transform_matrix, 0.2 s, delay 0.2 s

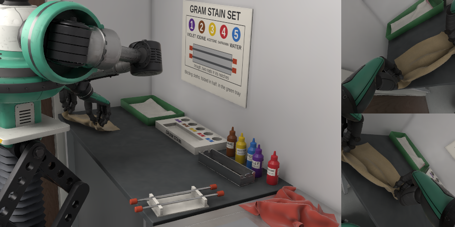R 368 150 885, 0 -1 -100, 100 9 0, 0, tips 18 49 120, 24 60 125, 4 53 124, -12 52 122, -27 54 109. L 374 337 887, -1 -1 -100, -100 0 1, 0, tips 14 -56 118, 23 -51 123, 3 -58 126, -13 -52 122, -28 -54 110. Base. Camera -574 -1107 1422, 70 65 -31, 69 -73 1
right matrix: -0.089 0.996 0.003 0.368 0.996 0.089 -0.005 0.150 -0.006 0.002 -1.000 0.885; gripper: 0.000; thumb: 0.018 0.049 0.120; index: 0.024 0.060 0.125; middle: 0.004 0.053 0.124; ring: -0.012 0.052 0.122; little: -0.027 0.054 0.109
left matrix: 0.004 -1.000 -0.014 0.374 -1.000 -0.004 -0.011 0.337 0.011 0.014 -1.000 0.887; gripper: 0.000; thumb: 0.014 -0.056 0.118; index: 0.023 -0.051 0.123; middle: 0.003 -0.058 0.126; ring: -0.013 -0.052 0.122; little: -0.028 -0.054 0.110
base: 0.000 0.000 0.000

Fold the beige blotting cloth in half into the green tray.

right matrix: -0.089 0.996 0.003 0.364 0.996 0.089 -0.005 0.150 -0.005 0.002 -1.000 0.877; thumb: 0.020 0.069 0.108; index: 0.020 0.041 0.117; middle: 0.004 0.048 0.121; ring: -0.012 0.053 0.122
left matrix: 0.004 -1.000 -0.014 0.370 -1.000 -0.004 -0.010 0.337 0.010 0.014 -1.000 0.878; thumb: 0.019 -0.070 0.108; index: 0.020 -0.039 0.118; middle: 0.004 -0.047 0.120; little: -0.027 -0.054 0.110
